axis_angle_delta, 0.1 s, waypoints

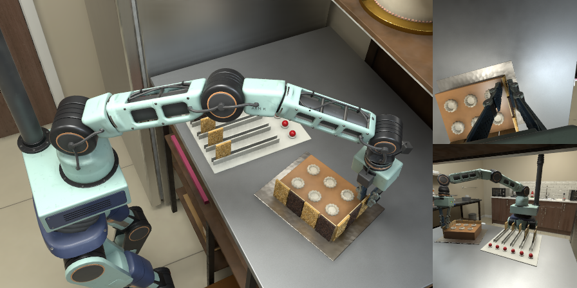R 660 -347 92, 15 4 -99, 32 -95 1, 18. Base. Camera 6 -821 1140, 27 58 -77, 91 -42 1

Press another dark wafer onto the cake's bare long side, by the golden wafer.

position: 0.1 0.0 1.3; rotation: 0.53 -0.80 0.29 0.2
base: 0.1 -0.1 0.0
